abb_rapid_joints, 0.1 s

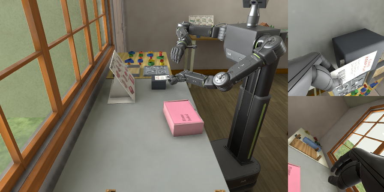R joints 93 49 -95 121 35 -27 59, 525 -11 314, 37 44 -82, 53 62 57, 9, tips 13 29 104, 17 50 105, 3 50 105, -10 51 103, -23 52 92. L joints 47 -8 -80 64 59 -26 165, 461 -307 78, 23 -97 10, 1 11 99, 0, tips 12 -33 104, 14 -41 105, 3 -41 105, -11 -38 102, -23 -40 92. Torso joints 810. Base. Camera 1029 1045 706, -23 -85 -48, -96 27 -2
T_ROB_R: MoveAbsJ [93.4,48.5,-95.2,120.6,35.3,-26.6,59.4], vmax, fine, tool0;
T_ROB_R: g_MoveTo 8.8;
T_ROB_R: Set_thumb [12.8,28.7,104.4];
T_ROB_R: Set_index [17.4,49.8,105.1];
T_ROB_R: Set_middle [3.2,50.5,105.0];
T_ROB_R: Set_ring [-10.4,50.5,102.5];
T_ROB_R: Set_little [-23.0,52.2,91.9];
T_ROB_L: MoveAbsJ [46.6,-8.5,-80.0,63.7,59.0,-26.4,165.2], vmax, fine, tool0;
T_ROB_L: g_MoveTo 0.0;
T_ROB_L: Set_thumb [11.9,-33.0,104.1];
T_ROB_L: Set_index [14.3,-41.0,104.8];
T_ROB_L: Set_middle [2.7,-41.3,104.9];
T_ROB_L: Set_ring [-10.6,-38.4,102.4];
T_ROB_L: Set_little [-23.3,-40.0,91.9];
Set_torso [810.5];
Set_base [0.0,0.0,0.0];

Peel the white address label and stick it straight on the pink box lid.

T_ROB_R: MoveAbsJ [93.3,48.5,-95.2,120.5,35.2,-26.5,59.4], vmax, fine, tool0;
T_ROB_R: g_MoveTo 8.9;
T_ROB_R: Set_thumb [12.9,28.5,104.4];
T_ROB_R: Set_index [17.4,49.5,105.4];
T_ROB_R: Set_middle [3.2,50.6,105.0];
T_ROB_R: Set_little [-23.2,52.0,92.0];
T_ROB_L: MoveAbsJ [51.3,-7.7,-79.2,68.7,62.7,-35.2,173.3], vmax, fine, tool0;
T_ROB_L: g_MoveTo 0.1;
T_ROB_L: Set_thumb [14.5,-48.9,97.3];
T_ROB_L: Set_index [16.8,-31.4,100.6];
T_ROB_L: Set_middle [3.6,-36.5,102.0];
T_ROB_L: Set_ring [-10.6,-38.3,102.4];
T_ROB_L: Set_little [-23.3,-39.9,91.9];
Set_base [-0.1,-0.1,0.0];
